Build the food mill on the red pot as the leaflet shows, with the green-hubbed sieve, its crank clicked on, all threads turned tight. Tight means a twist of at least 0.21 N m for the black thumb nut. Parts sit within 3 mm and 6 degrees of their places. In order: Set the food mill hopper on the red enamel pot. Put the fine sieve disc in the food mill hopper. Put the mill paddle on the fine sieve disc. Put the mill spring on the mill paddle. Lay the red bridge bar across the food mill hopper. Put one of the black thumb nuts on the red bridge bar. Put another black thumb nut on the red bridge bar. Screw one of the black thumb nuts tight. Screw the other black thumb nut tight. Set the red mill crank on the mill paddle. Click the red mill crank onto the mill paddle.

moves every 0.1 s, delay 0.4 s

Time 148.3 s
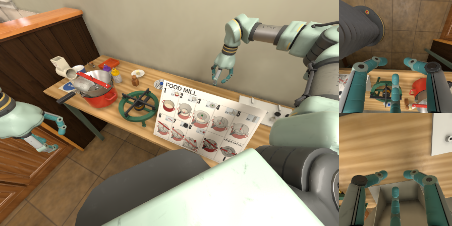C552 R569600382501600499540499408042t500471647i525514647m475514647e614534321 L409590293501600499401501488043t500530646i525485646m474485647e369549241 E476552

B454449486
B456451487
B459454488
B464460489
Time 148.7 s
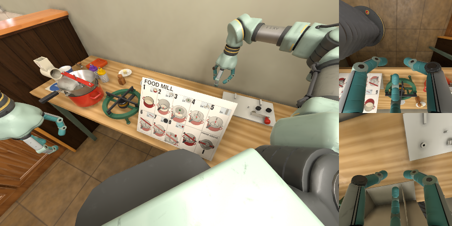C552 R568600383499600500539500408042t500471647i525514647m475514647e611534323 L408588293499600500401499488043t500530646i525485646m474485647e365549243 E476552

B470467491
B478475493
B486484496
hold
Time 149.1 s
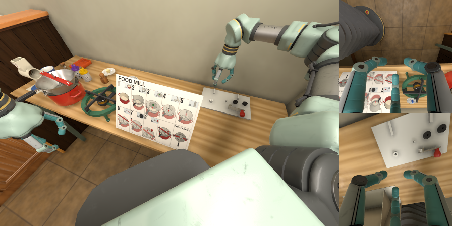C552 R568601383500600500540500408042t500471647i525514647m475514647e609534323 L407588293499600500401499488043t500530646i525485646m474485647e364550243 E476552

hold
hold
hold
hold
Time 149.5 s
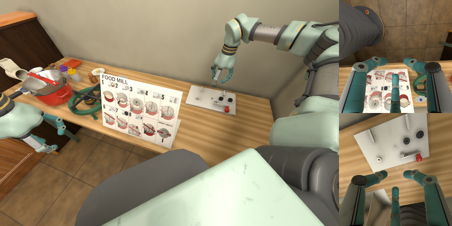C552 R566601384499600500540500408042t500471647i525514647m475514647e605534326 L406588294499600500401499488043t500530646i525485646m474485647e360550243 E476552

hold
hold
hold
hold
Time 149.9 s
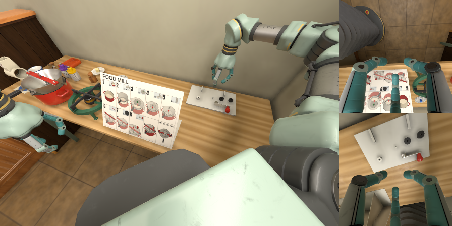C552 R568600383500600500540500408042t500471647i525514647m475514647e609534324 L408589293500600499401500488043t500530646i525485646m474485647e364549243 E476552

hold
hold
hold
hold
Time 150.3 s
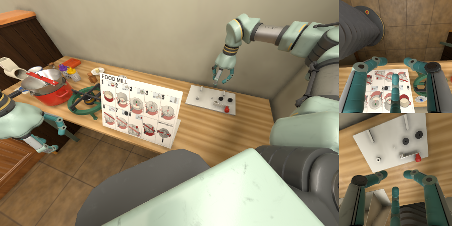C552 R568601383500600500539500408042t500471647i525514647m475514647e607534324 L407588293500600500401499488043t500530646i525485646m474485647e362549243 E476552

R508505500500502500500
R516512502500503500500
R528524504500506500500
R537532505500508500500
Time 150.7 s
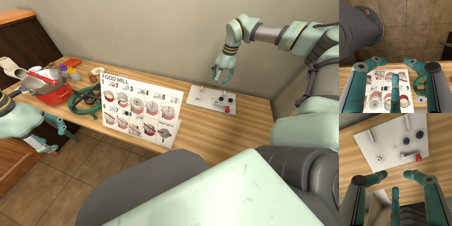C552 R568601383500600500540500408042t500471647i525514647m475514647e608534324 L408588293500600500401500488043t500530646i525485646m474485647e363549243 E476552

R545538506500509500500
R549541507500510500500
R551542507501510500500
R551543507501511499500
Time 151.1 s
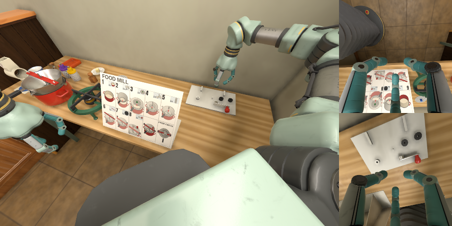C552 R573605384500600500536500407042t500471647i525514647m475514647e610538323 L408588293500600500401500488043t500530646i525485646m474485647e363550243 E476552

R549542507501510499500
R547539507501510499500
R539532506501508500500
R530524504501506500500
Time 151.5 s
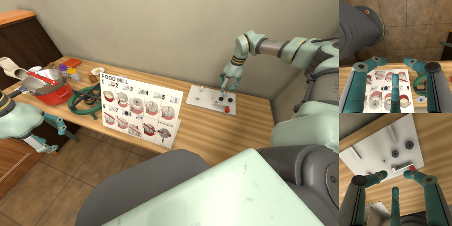C552 R587618386499600500526500404042t500471647i525514647m475514647e612544321 L408588293500600500401500488043t500530646i525485646m474485647e362550243 E476552

R518514502
hold
R503501499500501499500
hold
